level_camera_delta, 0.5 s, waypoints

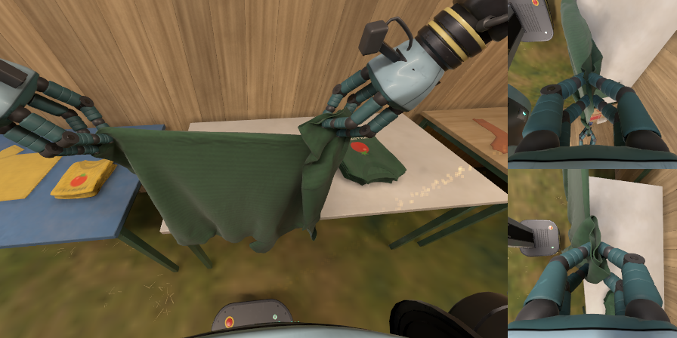R 148 173 263, -45 87 21, -3 -25 97, 0, tips 19 -1 131, 19 11 132, -19 8 132, -19 -8 132. L -260 173 225, 40 87 28, -14 -25 96, 0, tips 19 0 129, 19 -12 133, -19 -7 132, -19 4 131. Base. Head -5 48. Camera 652, 0 74 67, 100 0 0

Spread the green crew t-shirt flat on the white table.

R500550500500500500501t500530478i500456464m500457463r500543463 L500549500500500500500t499473481i500547462m500543464r500460465 B500500500
